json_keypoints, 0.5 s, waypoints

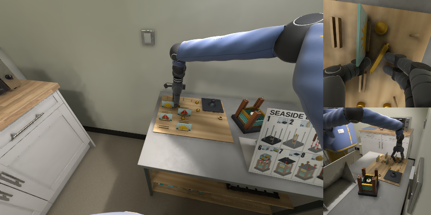R 809 144 31, 0 0 -100, 98 21 0, 27, tips 0 -26 176, 15 24 178, -15 24 178. Base. Camera 136 24 611, 70 23 -68, 32 -95 0
{"arm": {"points": [808.9, 144.5, 151.0, 785.9, 139.2, 31.0, 831.8, 149.1, 31.0], "thumb": [0.0, -25.6, 176.3], "index": [15.2, 23.9, 177.8], "middle": [-15.2, 23.8, 177.9]}, "base": [0.0, 0.0, 0.000]}

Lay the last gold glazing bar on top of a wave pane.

{"arm": {"points": [809.1, 144.4, 150.9, 792.0, 140.4, 30.9, 826.3, 147.8, 30.9], "thumb": [0.0, -19.4, 176.3], "index": [15.2, 17.5, 177.8], "middle": [-15.2, 16.3, 178.0]}}
